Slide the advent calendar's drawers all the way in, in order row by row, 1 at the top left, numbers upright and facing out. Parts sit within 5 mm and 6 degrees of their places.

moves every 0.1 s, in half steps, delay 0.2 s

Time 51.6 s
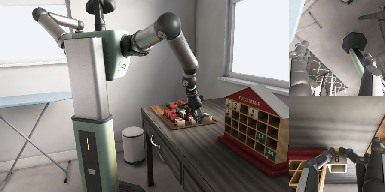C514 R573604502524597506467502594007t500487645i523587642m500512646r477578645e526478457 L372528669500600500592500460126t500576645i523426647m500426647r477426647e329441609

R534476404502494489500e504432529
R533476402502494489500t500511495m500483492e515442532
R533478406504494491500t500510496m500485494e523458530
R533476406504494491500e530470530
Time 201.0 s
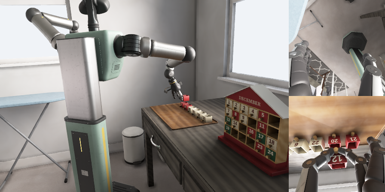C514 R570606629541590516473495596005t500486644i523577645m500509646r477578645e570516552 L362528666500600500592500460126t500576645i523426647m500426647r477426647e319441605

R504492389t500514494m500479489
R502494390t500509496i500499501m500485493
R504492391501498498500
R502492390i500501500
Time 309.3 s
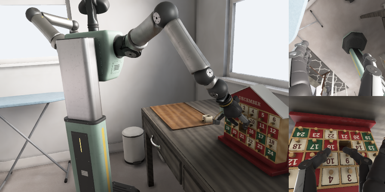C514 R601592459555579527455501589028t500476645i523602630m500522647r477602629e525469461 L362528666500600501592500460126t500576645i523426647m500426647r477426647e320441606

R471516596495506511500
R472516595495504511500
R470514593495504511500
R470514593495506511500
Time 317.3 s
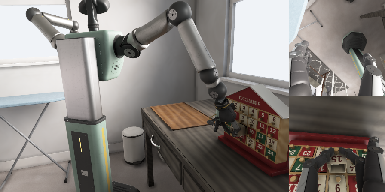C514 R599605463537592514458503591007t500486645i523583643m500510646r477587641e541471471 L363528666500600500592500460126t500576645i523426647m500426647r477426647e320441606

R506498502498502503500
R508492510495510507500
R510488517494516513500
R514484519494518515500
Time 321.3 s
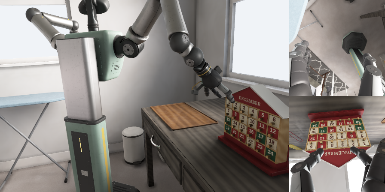C514 R586558455563576516475500597065t500458645i523600631m500541647r477603629e529441484 L362528666500600500592500460126t500576645i523426647m500426647r477426647e320441606

hold
hold
hold
hold
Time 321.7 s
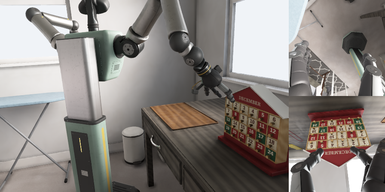C514 R586558455563576517475500597065t500458645i523600631m500541647r477603629e529442484 L362528666500600500592500460126t500576645i523426647m500426647r477426647e320441606

hold
hold
hold
hold
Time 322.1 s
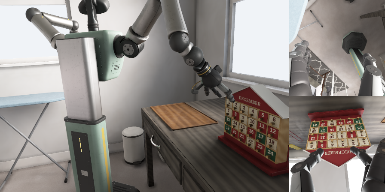C514 R586558455563576517475500597065t500458645i523600631m500541647r477603629e529442484 L362528666500600500592500460126t500576645i523426647m500426647r477426647e320441606

hold
hold
hold
hold
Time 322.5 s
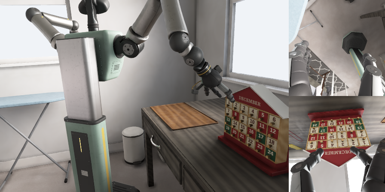C514 R586558455563576517475500597065t500458645i523600631m500541647r477603629e529442484 L362528666500600500592500460126t500576645i523426647m500426647r477426647e320441606

done
